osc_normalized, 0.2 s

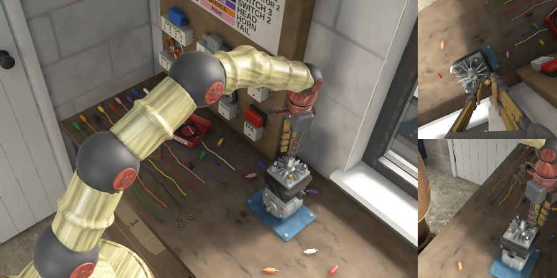R 652 -357 260, 1 0 -100, 82 58 1, 20. Base. Camera -320 -410 1306, 65 21 -73, 32 -95 2

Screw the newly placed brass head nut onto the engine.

[0.000, 0.000, 0.000, 0.004, 0.001, 0.686, 0.69, 0.000, 0.000, 0.000]
